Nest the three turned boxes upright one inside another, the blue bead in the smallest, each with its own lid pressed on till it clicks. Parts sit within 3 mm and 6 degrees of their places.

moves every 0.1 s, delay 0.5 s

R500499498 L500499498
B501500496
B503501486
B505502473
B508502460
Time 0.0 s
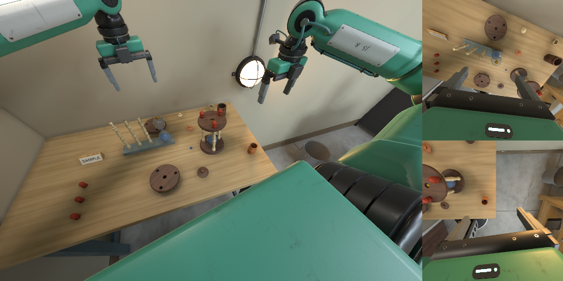C551 R555572360501600501589499546110e635541319 L436563364500600499589500546110e389520284

B510502448
B512503438
R500499499 B513503431
L499499498 B515503426
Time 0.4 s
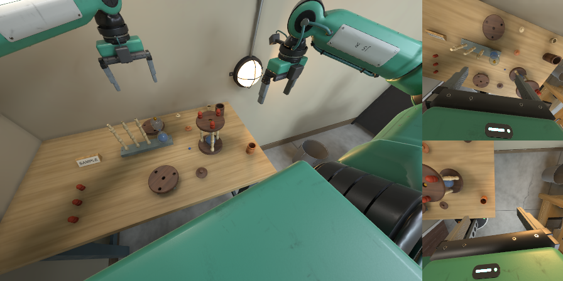C551 R555572360501600500589499546110e635541320 L436563364500600499589500546110e389520283

B515503424
B515504424
B514503427
B513503433
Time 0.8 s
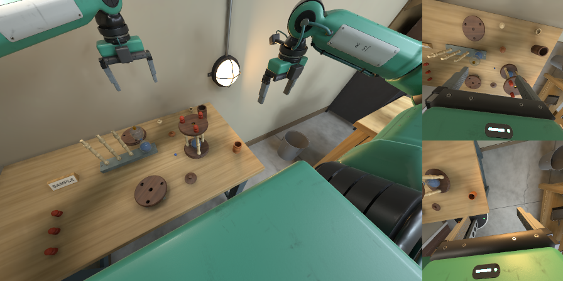C551 R555572360501600500589499546110e633541321 L436563364500600499589500546110e388520280

B511503441
B509502451
B507502463
B505501477
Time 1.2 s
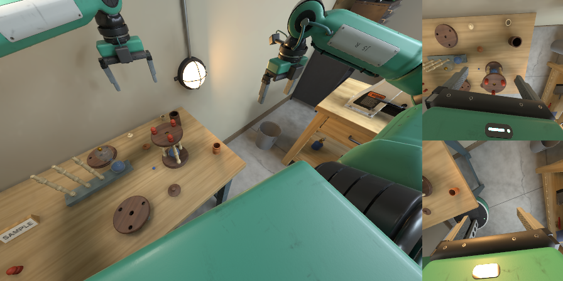C551 R555572360500600500589499546110e633541321 L436563364500600499589500546110e388520280

B502501490
hold
hold
hold
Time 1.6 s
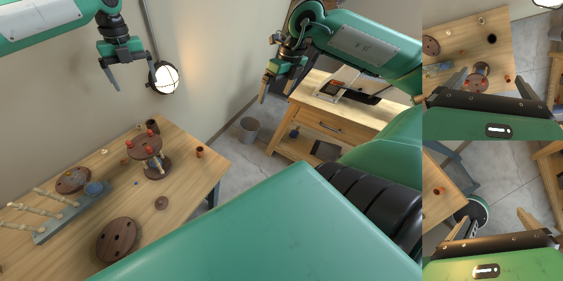C551 R555572360500600500589499546110e634541320 L436563364500600499589500546110e389520282

hold
hold
hold
hold
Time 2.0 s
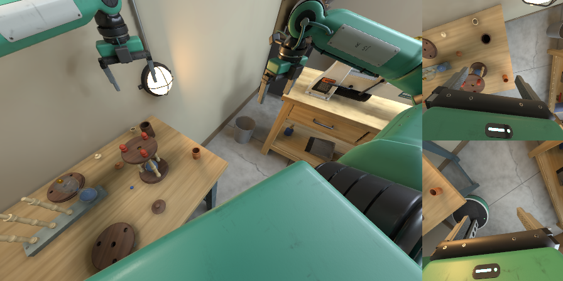C551 R555572360500600500589499546110e635541318 L436563364500600499589500546110e389520284

L497500490501502500460
L494502482501505500460
L490507472501509500460
L488512464502513500460
L486514456503516501461
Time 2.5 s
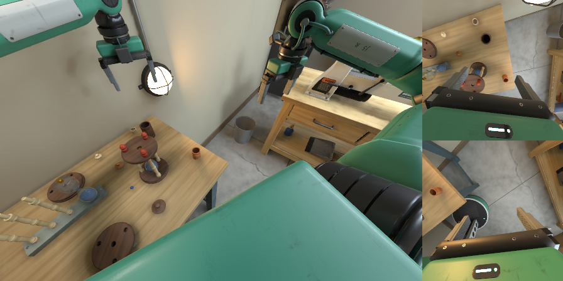C551 R555572360501600500589499546110e635541318 L436563364500600499589500546110e389520284

L485512451503518501500e464506467
L485509449502519501500e466505464
L485507448502519500500e468506462
L484506448502518500500
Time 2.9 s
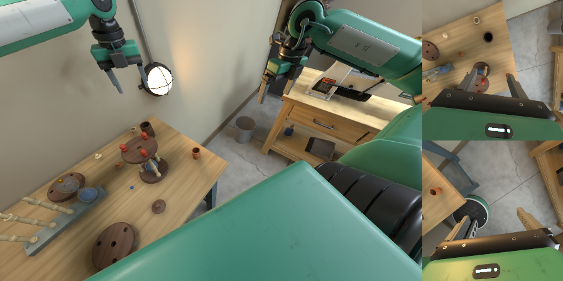C551 R555572360500600500589499546110e635541318 L434565357500600500592500540069e383520280

L484507449502518500500
L486514451502518500500
L488522455502518500500
L491534465502517499500
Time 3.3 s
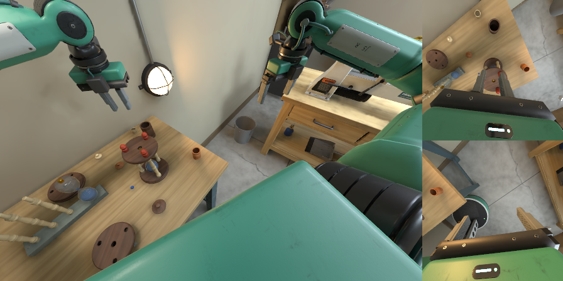C551 R555572360500600500589499546110e636541319 L428570338499600505599500515030e367523265

L493544476502516499500
L496550486502515499500e490528486
L498552491502514499500e493524490
L500552495502513499500e495526495
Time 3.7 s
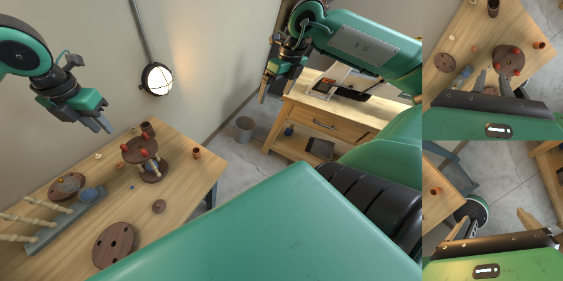C551 R555572361500600500589499546110e635541319 L422574317501600509599500488030e355528248

L500552496502513500500e496529497
L500552498502513499500e498527499
L499551499502512499500
L499543499502510499500
